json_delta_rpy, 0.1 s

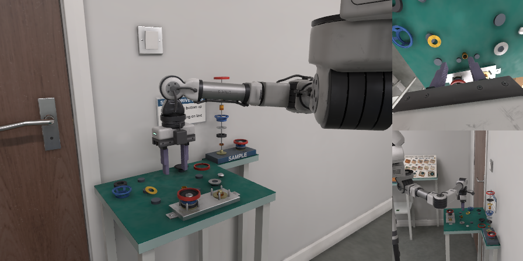R 682 -31 80, -1 0 -100, -22 -97 0, 49. Base. Camera 121 467 354, 67 -70 -22, -73 -69 -2

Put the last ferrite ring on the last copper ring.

{"arm": {"position": {"x": 21.4, "y": 9.8, "z": -3.4}}}
